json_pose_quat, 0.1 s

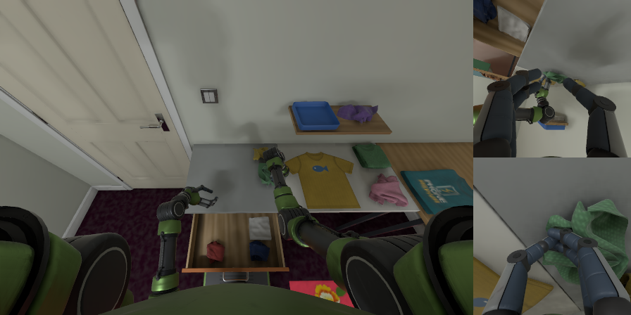R 545 -245 817, 0 1 -100, 39 92 1, 0, tips 0 0 143, 12 2 145, -12 6 146. L 400 122 936, 27 -69 -67, 88 46 -13, 34, tips 0 26 146, 12 -25 147, -12 -25 147. Base. Head 0 55. Camera 104 0 1693, 57 0 -82, 0 -100 0
{"right": {"position": [0.545, -0.245, 0.817], "rotation": [0.001, -0.201, -0.980, -0.003], "gripper": 0.000, "thumb": [0.000, 0.000, 0.143], "index": [0.012, 0.002, 0.145], "middle": [-0.012, 0.006, 0.146]}, "left": {"position": [0.400, 0.122, 0.936], "rotation": [0.313, 0.450, 0.796, -0.257], "gripper": 0.034, "thumb": [0.000, 0.026, 0.146], "index": [0.012, -0.025, 0.147], "middle": [-0.012, -0.025, 0.147]}, "base": [0.000, 0.000, 0.000], "head": [-0.002, 0.959]}

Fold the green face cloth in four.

{"right": {"position": [0.544, -0.245, 0.814], "thumb": [0.000, 0.025, 0.125], "index": [0.012, -0.019, 0.133], "middle": [-0.012, -0.017, 0.133]}, "left": {"thumb": [0.000, 0.026, 0.145]}}
